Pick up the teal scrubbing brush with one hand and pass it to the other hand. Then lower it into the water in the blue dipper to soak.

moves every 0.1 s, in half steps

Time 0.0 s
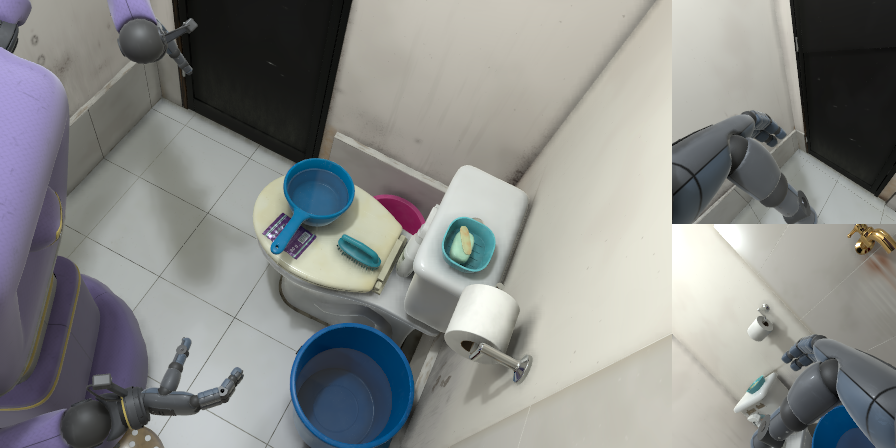C559 R484733319553502585585490448083t517489604i526592607m507592607e371742272 L449712468538588528560499420083t517511604i526408607m507408607e410649492

R498498500 L498498500
hold
L498500498498498500500
L496504498494496499500
L496508498490494497500
L494512495486490496500e492502503
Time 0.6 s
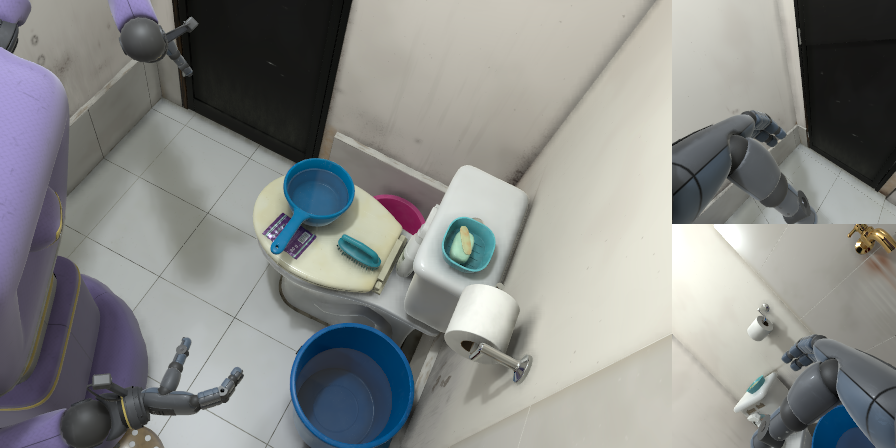C559 R484733319553502585585490448083t517489604i526592607m507592607e371742272 L449714467538589524563494422083t517511604i526408607m507408607e409650493

L495516493480486496500e490498501
L495520489476484495500e483504508
L495524487472482495500e481514510
L496526483468480494500e479514510
L498528478465476492500e479512508
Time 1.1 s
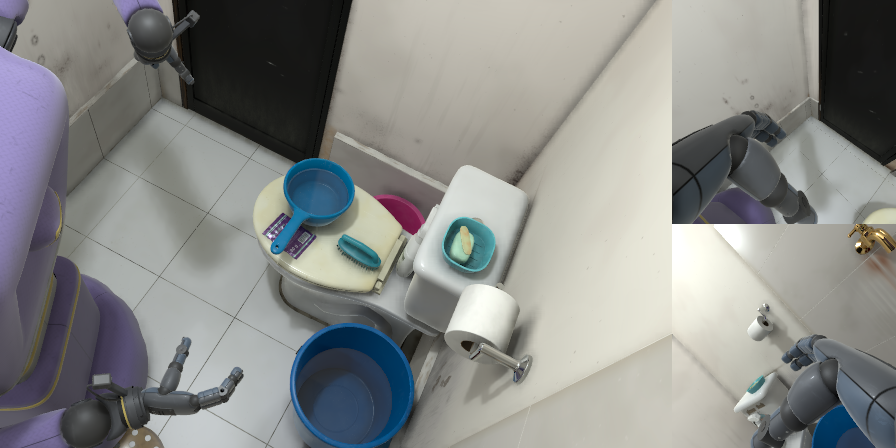C559 R484733319553502585585490448083t517489604i526592607m507592607e371742272 L448721463540591508574473438083t517511604i526408607m507408607e404652495

L503528472461472490500e477518509
L508526469457468489500e475522509
R498496498 L510524463453466489500e475528509
L517520458449464486500e473532507
L525514453447460484500e473534507
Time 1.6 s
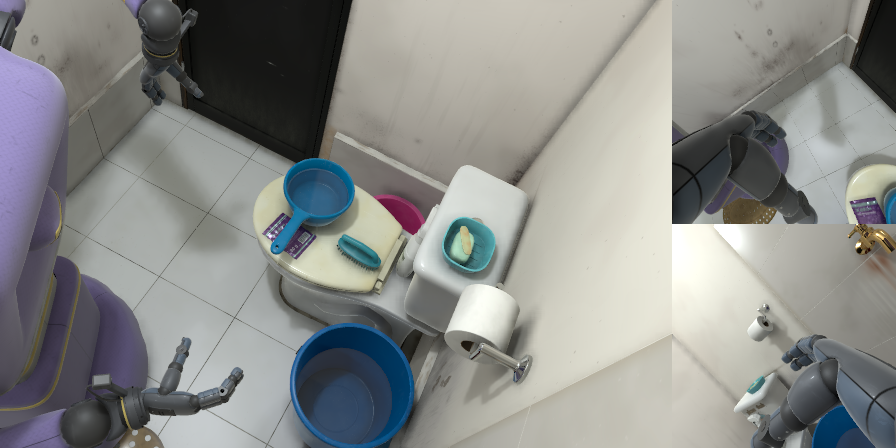C559 R484733319553502585585490448083t517489604i526592607m507592607e371742272 L452728452551584483582446482083t517511604i526408607m507408607e397659498

L534508449443458484500e477540507
L542502448440454483500
L550492451438452483500
L559484454435450485500e484542500
L569474458433448484500e488548497
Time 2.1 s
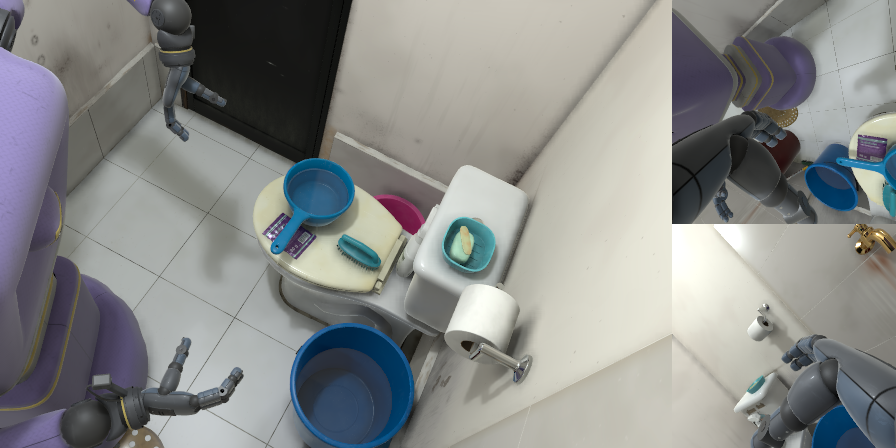C559 R484733319553502585585490448083t517489604i526592607m507592607e371742272 L467726439574560469566445551083t517511604i526408607m507408607e390671499

L574468466433446484500e492560495
L577460475431446486500e495560493
L578460485431444488500e501562490
L583460495429444490500e508564487
L584460505428444492500e514564483
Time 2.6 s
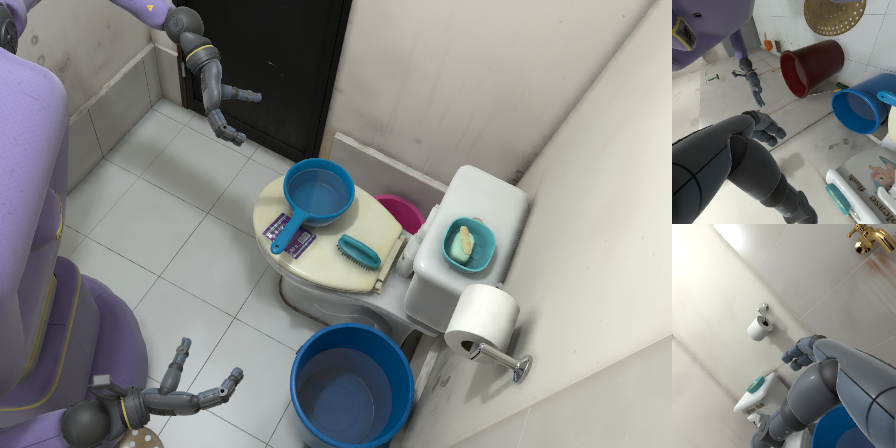C559 R484733319553502585585490448083t517489604i526592607m507592607e371742272 L490715434592534481523493597083t517511604i526408607m507408607e390687497

L581464515430444496500e518562480
L578472521432446500500e525562477
L576482525433448503500e531558473
L572492526435448505500e535554472
L568502526437450507500e540548468
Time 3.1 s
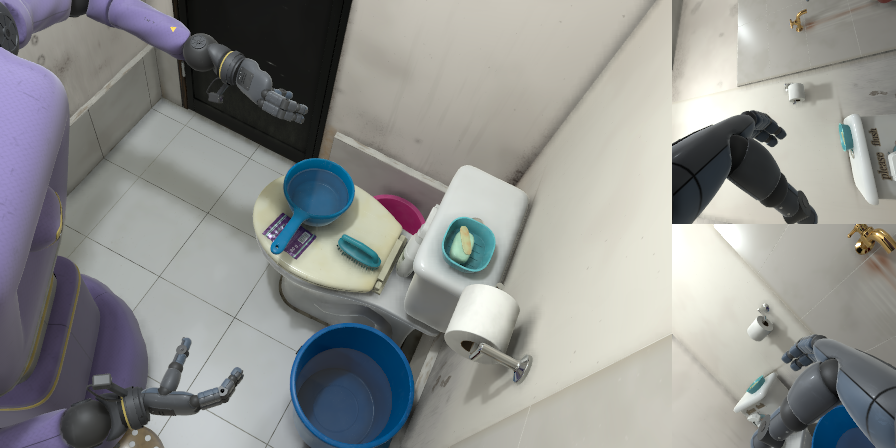C559 R484733319553502585585490448083t517489604i526592607m507592607e371742272 L512710441594534507475553581083t517511604i526408607m507408607e397702491

L562514523441452509500
L555518514444456512500
L547530507448458516500e550534465
L544534503452460517500e550528463
L537536494456462517500e551524461
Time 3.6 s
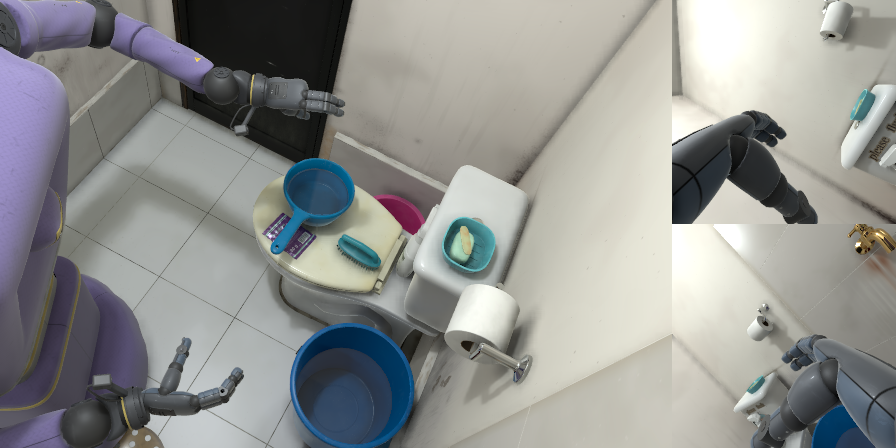C559 R484733319553502585585490448083t517489604i526592607m507592607e371742272 L526719444582554519442576531083t517511604i526408607m507408607e409712482

L530536487460466518500e551518461
L525540479464468520500e551514461
L521538476469470521500e551510461
L515534472473472521500e548506463
L510530469478476520500e544504465
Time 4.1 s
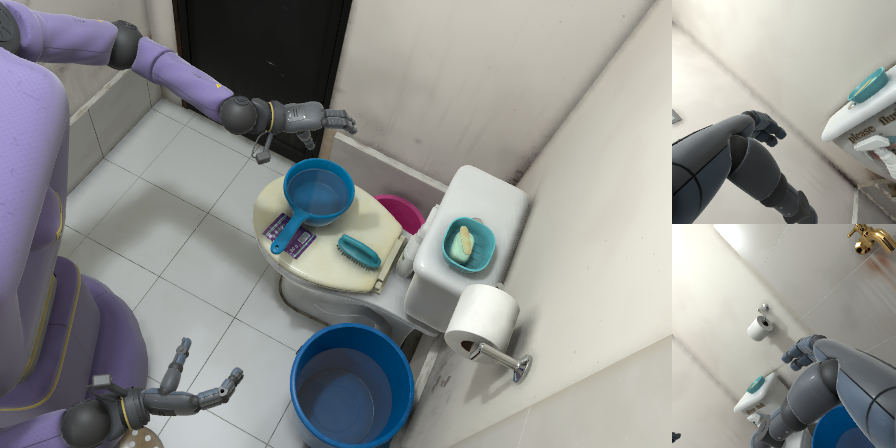C559 R484733319553502585585490448083t517489604i526592607m507592607e371742272 L532730438563575520425566490083t517511604i526408607m507408607e422715472

L506526468482478518500e542500467
L501524470484480518500e538498468
L499520472486482517500e536496470
L497514472490484515500e531496471
L495512475492486513500e529496473
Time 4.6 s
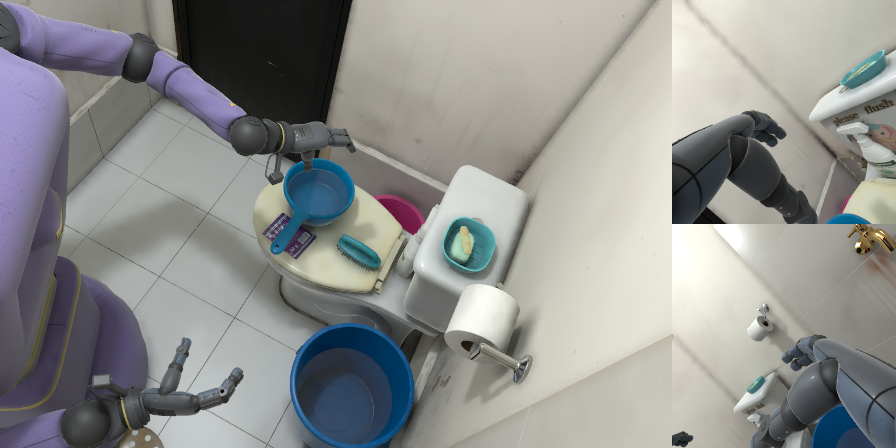C559 R484733319553502585585490448083t517489604i526592607m507592607e371742272 L533737430547586518419550469083t517511604i526408607m507408607e432715464

L495508477495488511500e525494477
L494506481495490509500e522494480
L496504485497492508500e518496484
L495502487497494506500e513496487
L497500492498496504500
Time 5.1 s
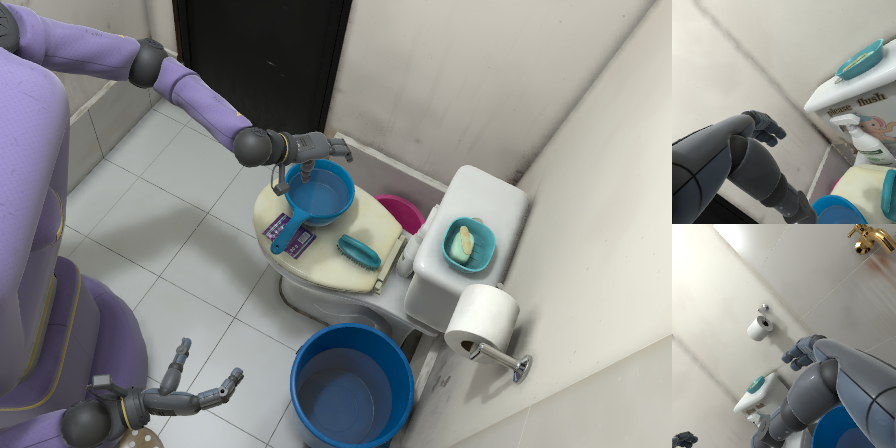C559 R484733319553502585585490448083t517489604i526592607m507592607e371742272 L532739426539590518418543461083t517511604i526408607m507408607e437713460

hold
L498496500
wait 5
L496496500
L496494500
hold
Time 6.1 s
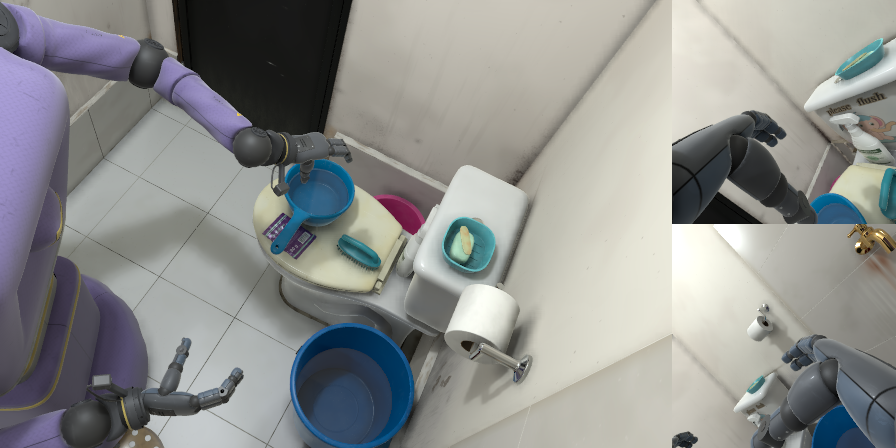C559 R484733319553502585585490448083t517489604i526592607m507592607e371742272 L531739426538591518418542460083t517511604i526408607m507408607e437713459

hold
hold
R498500500 L498500500
R498508500e504510502 L498510500e497528488
R500522500e504522502 L498524498500500502500e494556481
R500534500e504534502 L498538498e494574479
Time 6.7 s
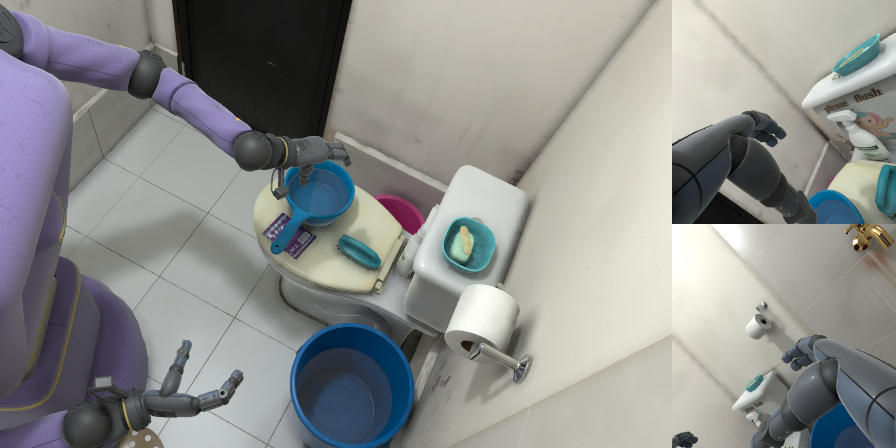C559 R485737319553502585585490448083t517489604i526592607m507592607e371744272 L531743426537591518418541460083t517511604i526408607m507408607e436719458

R500542500500500500500e504538500 L500544498e496578481
R498552500e504538496 L498552498e494580479
R498550500e505536494 L498550498500500500500e494574481
R498542500e504536496 L498542498e498566486
R498538500500500500500e504536498 L498538500e501562488
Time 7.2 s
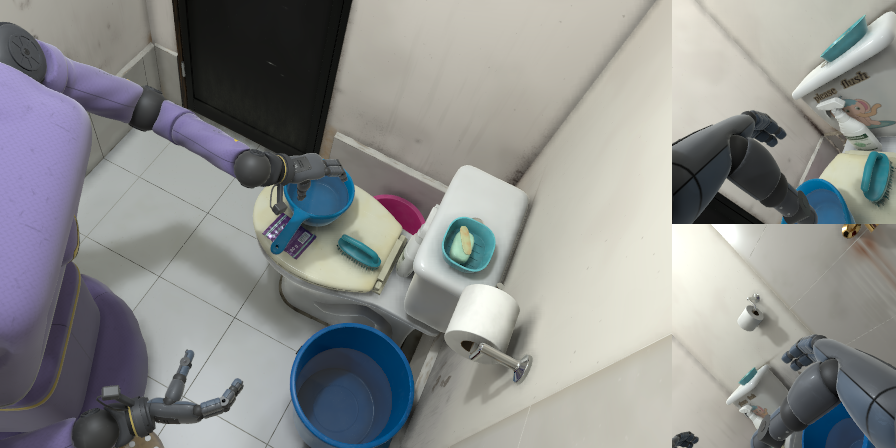C559 R485750319553503585585490448083t517489604i526592607m507592607e371754271 L532757426537591518418541460083t517511604i526408607m507408607e434739453

R498534500e504538500 L498536500e503560490
R500534500e504538500 L498536498e503560488
R500538500e504536498 L498536498e502560486
R498538500e504534496 L498538500e500560486
R498536500e504534496 L498536500e502560486
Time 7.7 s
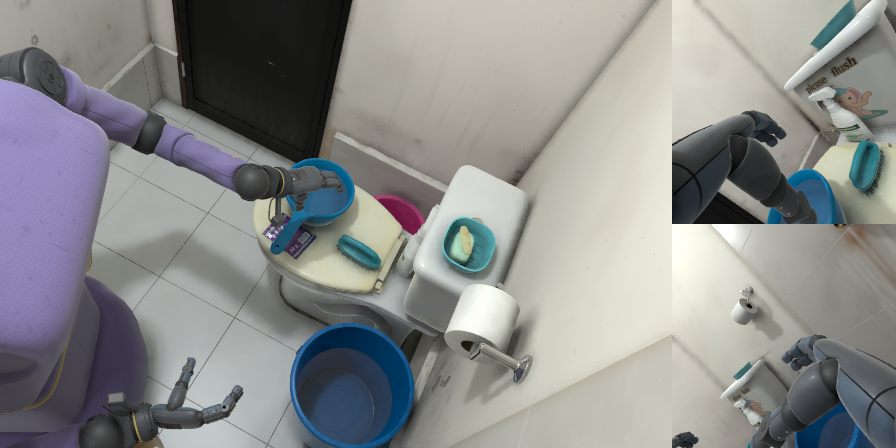C559 R485761319553503585585490448083t517489604i526592607m507592607e371764271 L531768426537591518418541460083t517511604i526408607m507408607e434756451

R498538500e504534496 L498536500500502500500e502560484
R498538500e504534496 L498538500e500560482
R498534502e504534496 L498534498e502560482
R498534500e504534496 L498532498e500562478
R498530500e504534498 L498530498e501564472
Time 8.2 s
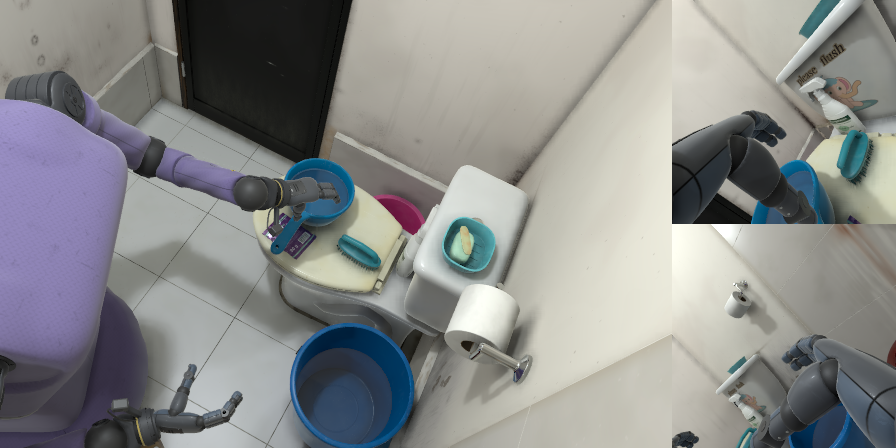C559 R485772319553503585585490448083t517489604i526592607m507592607e372772270 L531778425537591518418541460083t517511604i526408607m507408607e433773446

R498520500e502532500 L498518500e503560470
R498508500500500498500e502520502 L498506500500500498500e499540470
L498496500e497516475
hold
hold
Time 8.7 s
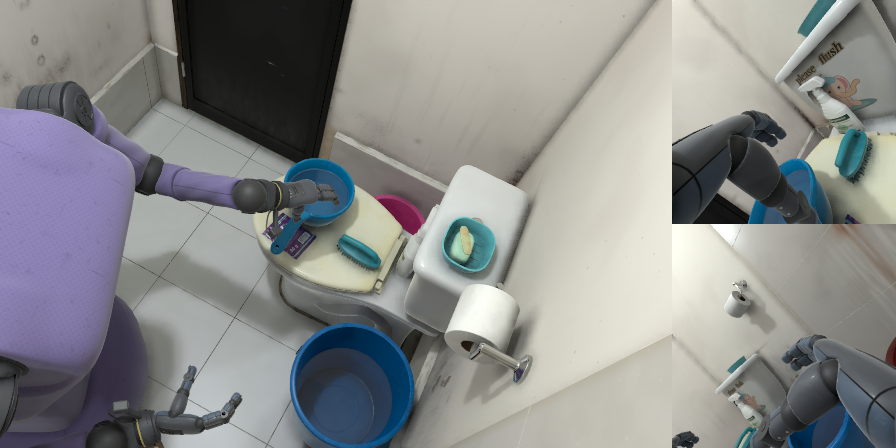C559 R484773319553502585585490448083t517489604i526592607m507592607e371776269 L531779426538591518418542460083t517511604i526408607m507408607e433781440

hold
hold
R510504517494498503500 L514504498496498504500
R524508535487494507500 L531510493489494505500
R537510546485492510500 L543512493483492506500
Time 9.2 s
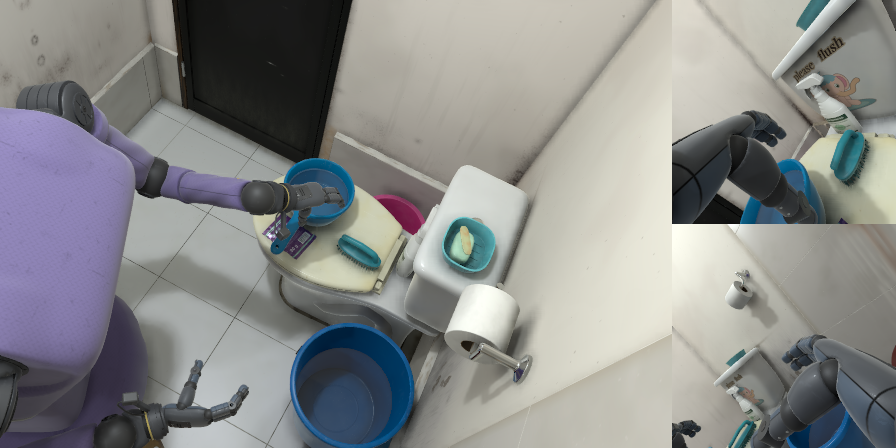C559 R488775324550509586587489451083t517489604i526592607m507592607e374779274 L536781425535593514418538456083t517511604i526408607m507408607e436781438

R543514551481492512500 L547512491481492508500e550480486
R546514558478492514500 L551516490481492510500e557472496
R546514559478490514500e566528558 L553520492483492510500e556466500
R547514562478490514500e577522535 L551522490481492508500e553464498
R547514562478490514500e584518520 L549526491481492508500e549464497
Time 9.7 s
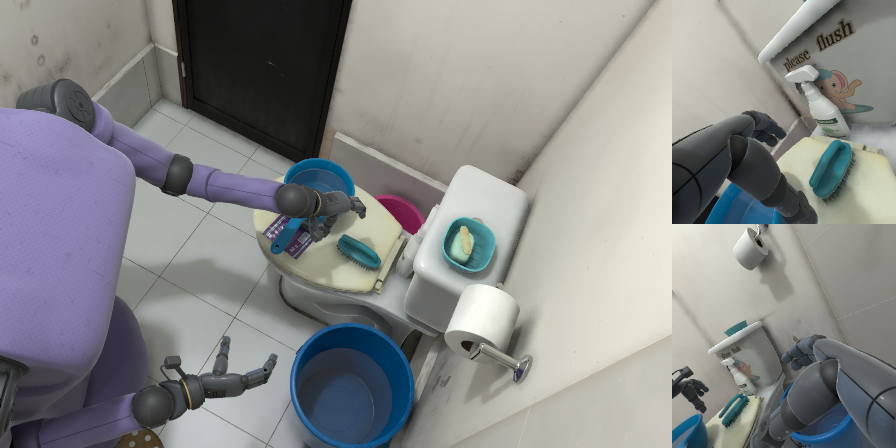C559 R501780341539531586592492461083t517489604i526592607m507592607e389787290 L550787421526597500419521445083t517511604i526408607m507408607e449773436

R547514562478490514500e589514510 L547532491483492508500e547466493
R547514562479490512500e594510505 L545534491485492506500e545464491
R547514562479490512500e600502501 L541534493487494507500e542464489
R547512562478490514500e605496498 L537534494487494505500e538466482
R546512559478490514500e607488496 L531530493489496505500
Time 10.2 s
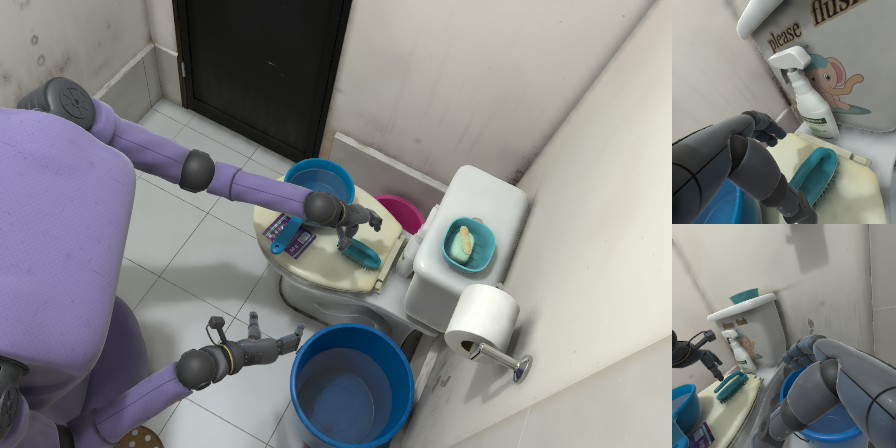C559 R512784356527551582596496471083t517489604i526592607m507592607e415789291 L561796419520597489422509438083t517511604i526408607m507408607e460764434

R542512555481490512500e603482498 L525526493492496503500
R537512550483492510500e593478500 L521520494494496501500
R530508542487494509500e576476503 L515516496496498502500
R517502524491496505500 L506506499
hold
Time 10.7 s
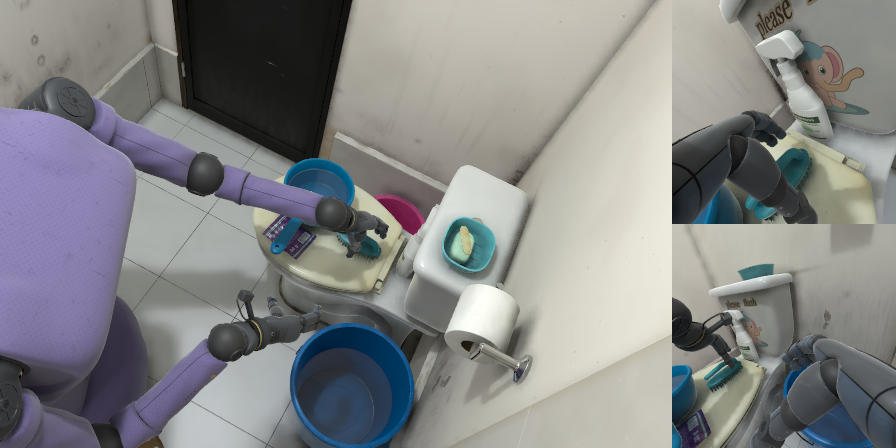C559 R521788368517565574597501477083t517489604i526592607m507592607e435784292 L567802418518597484423504436083t517511604i526408607m507408607e465760429

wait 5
R498496500
hold
hold
L496500514500496500500
L495506528500492500500
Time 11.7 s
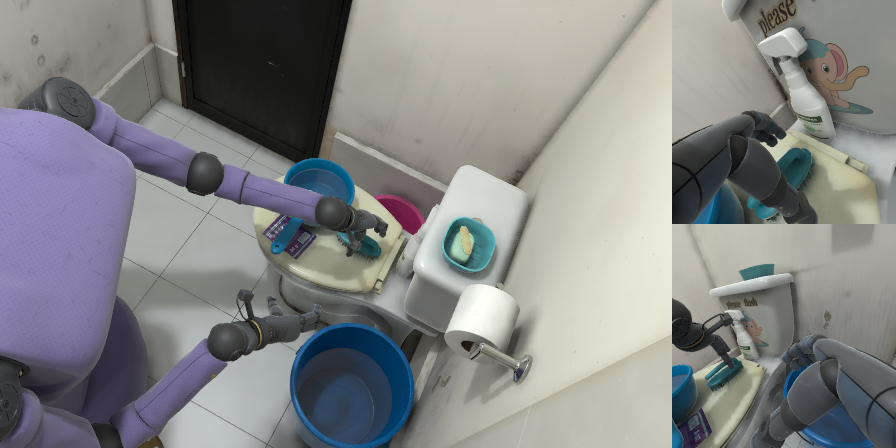C559 R521788368517564575597500477083t517489604i526592607m507592607e435784292 L567803420518597484424504435083t517511604i526408607m507408607e465760429

L494518534500492500500
L494528532500492500500
L493538523500494500500
L495544509
L496546502
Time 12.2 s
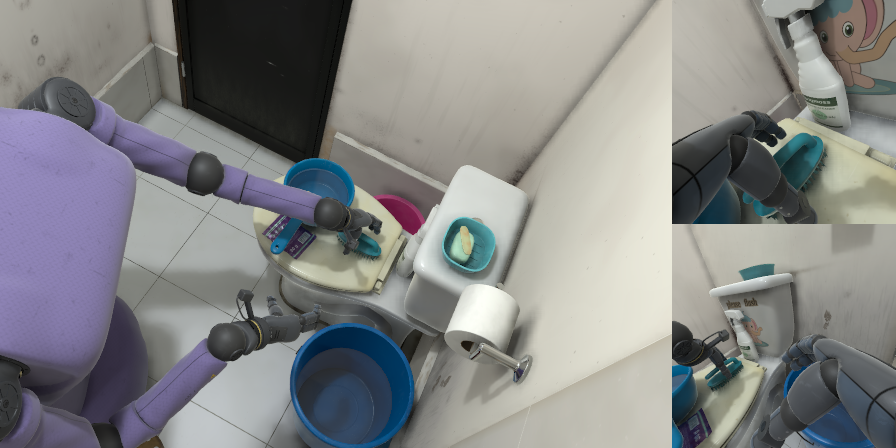C559 R521788368517564575597500477083t517489604i526592607m507592607e435784292 L566814425519597485427503431083t517511604i526408607m507408607e465760430

L494540497
L489526489500506500500
L484512482502512502500
L480502482502516504500
L480498480502516504500
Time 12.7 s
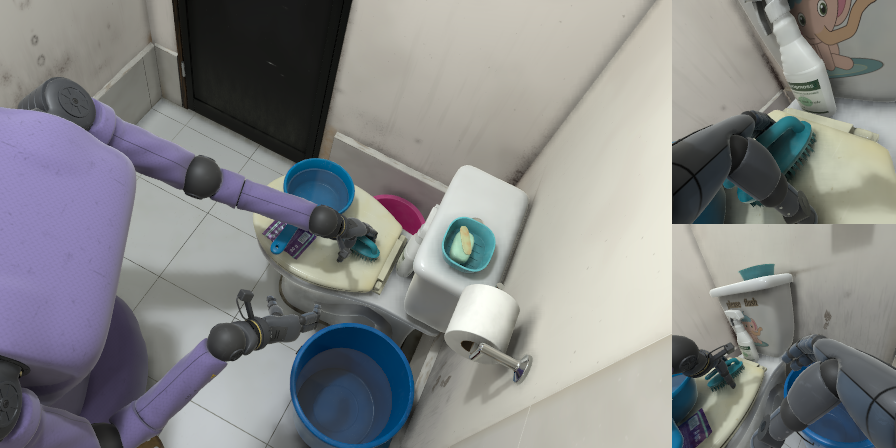C559 R521788368517564575597500477083t517489604i526592607m507592607e435784292 L563819422516598485421503438083t517511604i526408606m507408606e464761428

L478496479502518504500
L476494479501518506500
L476496479501520506500
L476496479504520504500
L474494481504520504500
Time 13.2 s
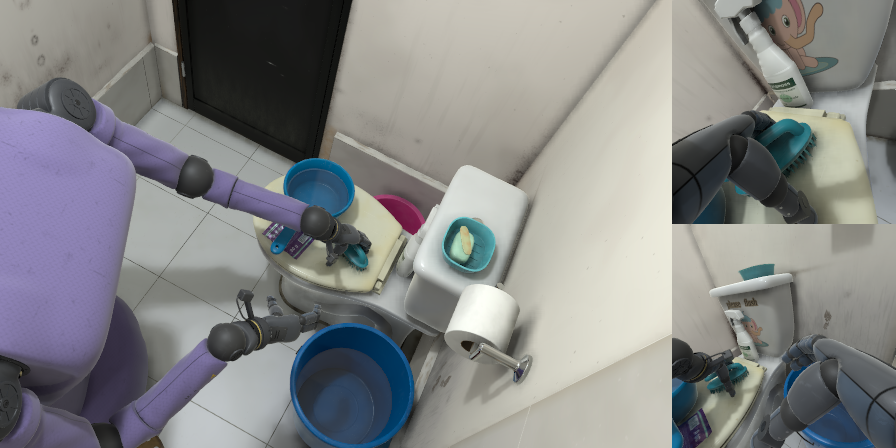C559 R521788368517564575597500477083t517489604i526592607m507592607e435784292 L557819416509599485412501453083t517511604i526408606m507408606e459766431

L472494481501520506500
L474494481502520504500
L474496483504520504500
L474496483504520504500
L474496485504518504500
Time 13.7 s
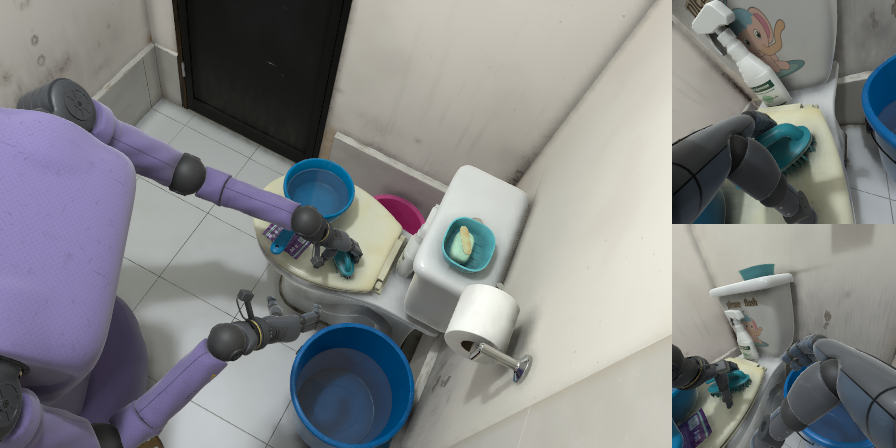C559 R521788368517564575597500477083t517489604i526592607m507592607e435784292 L551819412502599487405498469083t517511604i526408606m507408606e455770435

L477494489504514502500
L483496492502512502500
L489496495
hold
Lm500501500
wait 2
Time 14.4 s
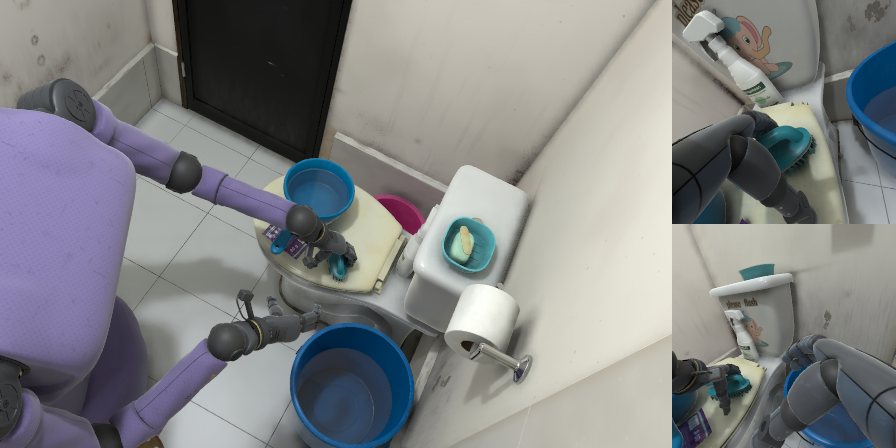C559 R521788368517564575597500477083t517489604i526592607m507592607e435784292 L547819410500599489403497477083t517511604i526408606m507408606e452771437

hold
Rt500511501i500488500m500488500 L490496497502504502500
L481496494504506502500
Rt500513501i500489500m500489500 L473496489504508502500e491504511
Rt500512500i500489500m500489500 L469496488504510502500
Rt500504500i500497500m500499500 L467496486504512504500
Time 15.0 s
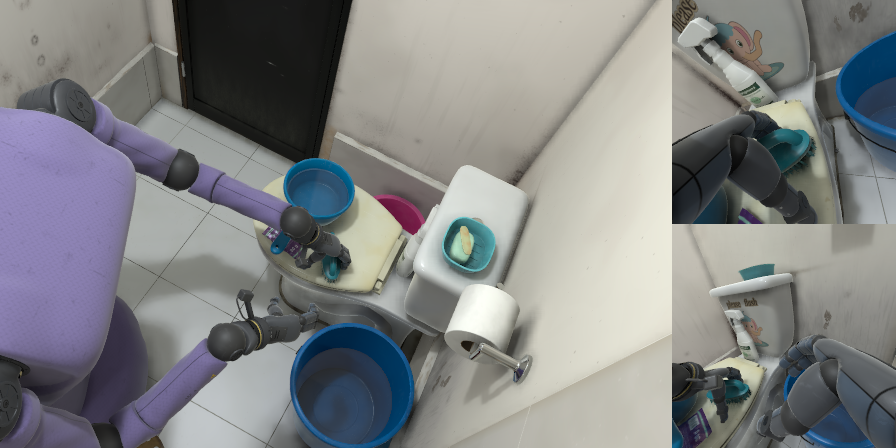C559 R521788368517564575597500477060t517503606i526578607m507578607e435784292 L542818408497600492402496483083t517511604i526408606m507408606e450772439

Rt501515500i500490499m500494500 L465494486506512505500
Rt500501500i500498500m500499500 L466494484506512505500
Rt500513499i500490499m500495500 L465496486506512505500
Rt499498500i500498500 L467496486506512503500
Rt500509499i500492499m500496500 L469496488506510503500m500500501
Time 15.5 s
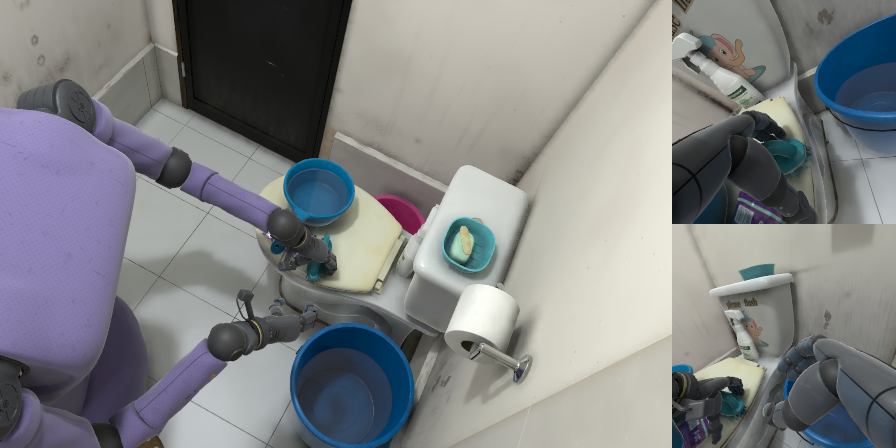C559 R521788368517564575597500477041t517514606i526571607m507571607e435784292 L533818405493600497400493494083t517511604i526408606m507408606e446774442

Rt500495500i500501500m500501500 L475496489504508502500
Ri500501500m500501500 L483496492502506502500
L489496495502504502500
Lm500501500
hold
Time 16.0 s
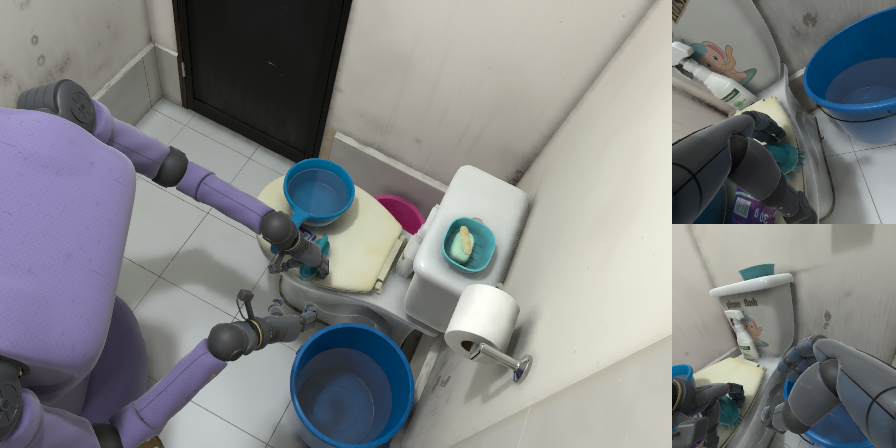C559 R521788368517564575597500477045t517510606i526571607m507571607e435784292 L529818403491600500400491498083t517511604i526408607m507408607e444775443

hold
L512488501
L522476500
L520456498
L514438498
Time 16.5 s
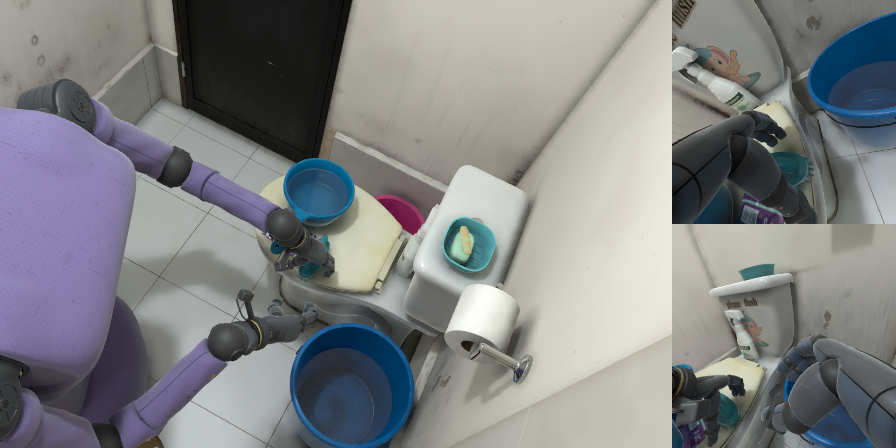C559 R521788368517564575597500477046t517510606i526571607m507571607e435784292 L532815403491600500400491498083t517511604i526408607m507408607e447773442

L510422499
L506412503498500498500
L501408510497502494500e516478522
L497412524495504489500
L494420540492506481500
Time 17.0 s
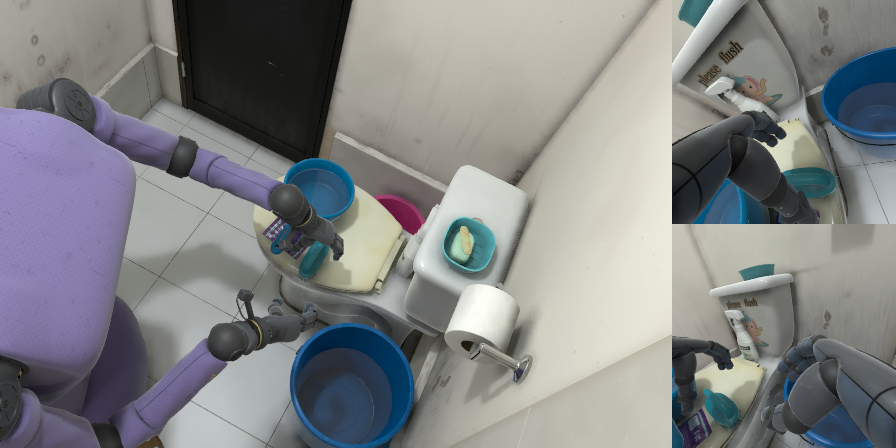C559 R521788368517564575597500477046t517510606i526571607m507571607e435784292 L534794405494600499400494500083t517511604i526408607m507408607e451768447

R500500502 L490432549487510474500
R502508518500502500500e511498507 L488440555485512472500
R506520537500506500500e518494516 L488442557485510470500
R508532551500508500500e523490527 L488442557487510470500
R510536557500508498500e515490544 L488442555487510472500
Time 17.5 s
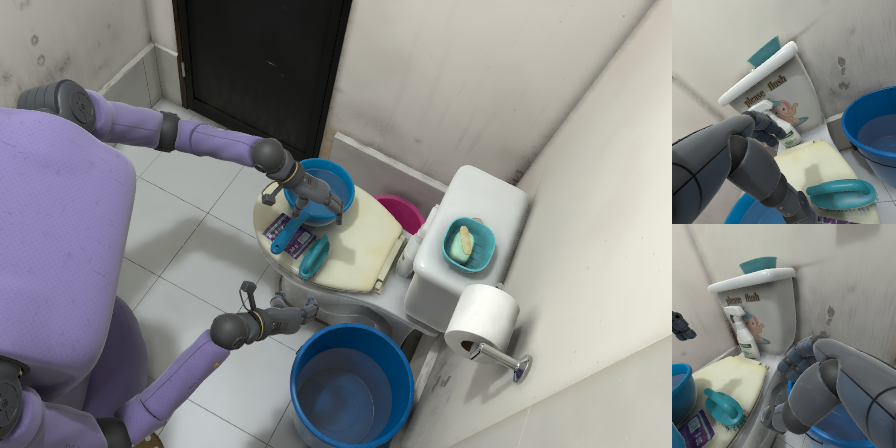C559 R522792375520565574597501474046t517510606i526571607m507571607e438783295 L531775420521597485403522508083t517511604i526408607m507408607e439767463

R511538562502510498500e512490556 L488452549489510477500
R511540562502510500500e518486554 L492462539490508481500
R509538559500508500500e527480547 L496476522493504487500
R508534555500508500500e531476544
R507526545500506500500e530476538
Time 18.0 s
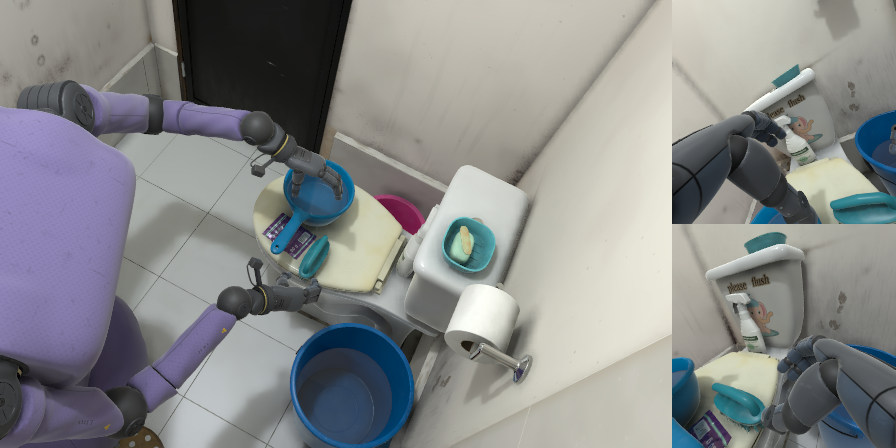C559 R526803391526564572594500466046t517510606i526571607m507571607e443778308 L530767429534591477408537511083t517511604i526408607m507408607e431765471

R504518533500506500500e525480529
R502508516 L498496498
hold
hold
hold
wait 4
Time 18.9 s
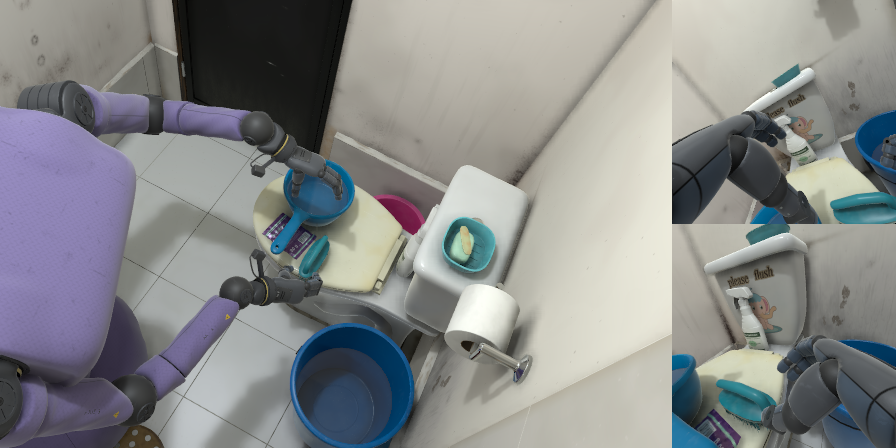C559 R527806396528564571593500463046t517510606i526571607m507571607e446776312 L530767429534591477408537511083t517511604i526408607m507408607e431765471

L498496496
hold
L498496498
hold
R502500504498502502500t500504500i500498500m500499500 Lt500489502i500512500m500512500
R506504515494504503500t501515498i500490498m500495499e522478523
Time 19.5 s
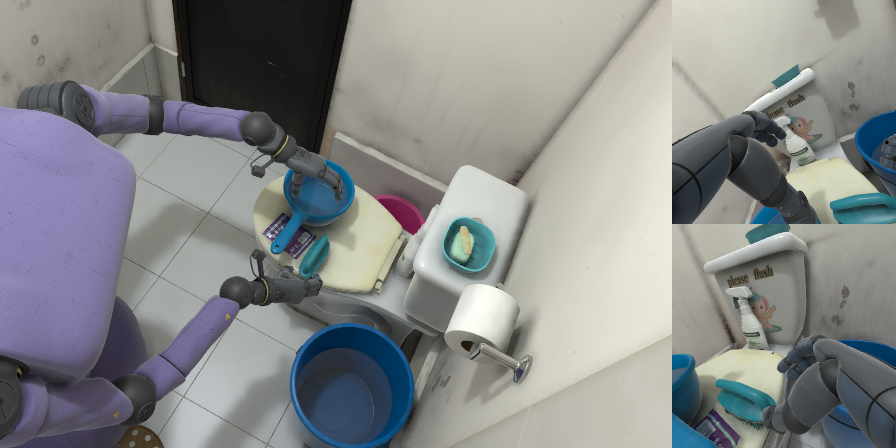C559 R527807396528565571593500463045t517510606i526571607m507571607e446776313 L530767428534591477408537511083t517509605i526411607m507411607e431765471

R509508527489506505500t500506500i500496500m500498500e534466536 Lt500487501i500511500m500511500
R513514532487508507500t501517497i500487497m500493499e535458548 Lt500490500i500511500m500511500
R511516529489506505500t499496501i500500501m500500501e528456554 Lt500491500i500511500m500511500
R509516525492504503500e522454551 Lt500499500i500502500m500501500
R508516521i500503501m500503501e515458548 Lt500487499i500509498m500504499
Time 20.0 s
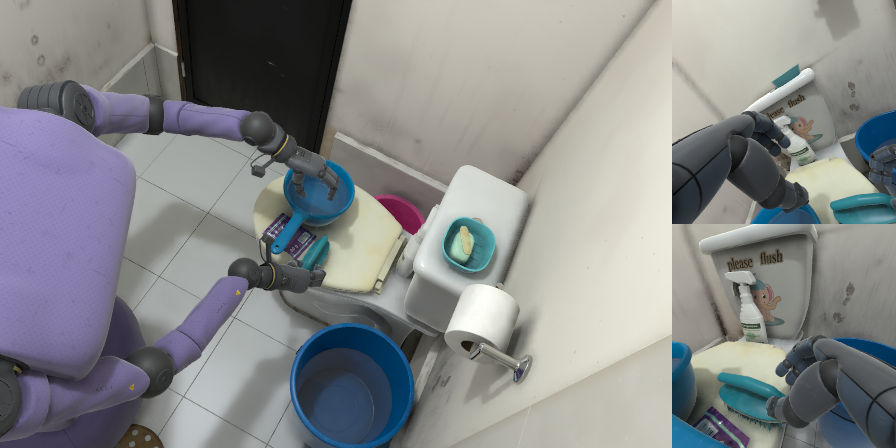C559 R530811403529572562591500458030t517519605i526565606m507565606e454765324 L530766428534591477408537511050t517493606i526428607m507428607e431765471

R506514517e509468541 Lt500498500i500502500m500502500
R503506508 Lt500498500i500503500m500503500
R500500502 Lt500493499i500507499m500504500
Lt500501500i500501500m500501500
Li500499500m500499500
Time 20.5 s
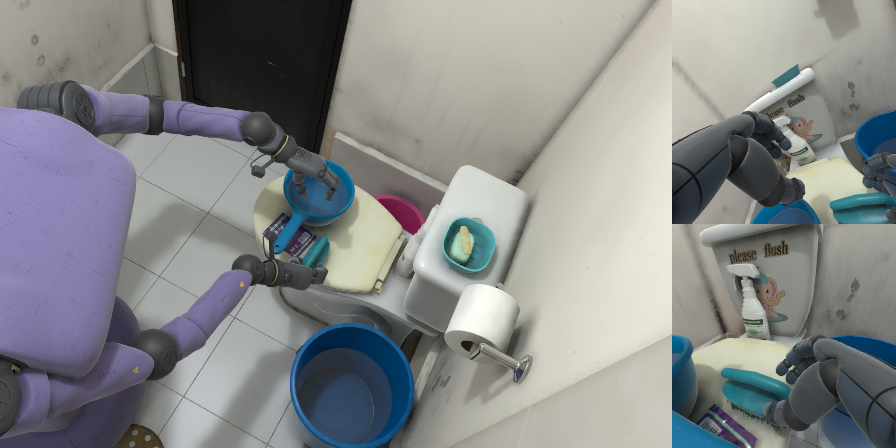C559 R532814406529573562590500457035t516515606i526566607m507566607e455761329 L530767428534591477408537511037t517486606i526433606m507433606e431765471

Lt500504500
hold
hold
R496494498
hold
hold
